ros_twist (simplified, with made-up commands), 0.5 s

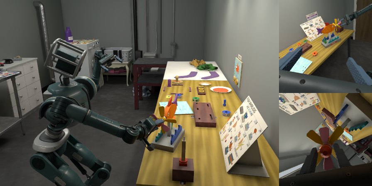R 591 -266 178, 53 83 -16, -54 18 -82, 40. L 253 327 341, 69 -67 -27, -71 -55 -44, 110. Base. Camera 642 -1354 709, -12 94 -32, 99 12 -3

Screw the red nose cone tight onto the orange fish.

right_twist: {linear: {x: 0.002, y: 0.004, z: -0.001}, angular: {x: 0.29, y: -0.09, z: 0.42}}
right_gripper: {position: 0.040}
left_twist: {linear: {x: 0.000, y: 0.000, z: 0.000}, angular: {x: 0.00, y: 0.00, z: 0.00}}
left_gripper: {position: 0.110}
cmd_vel: {linear: {x: 0.000, y: 0.000}, angular: {z: 0.000}}
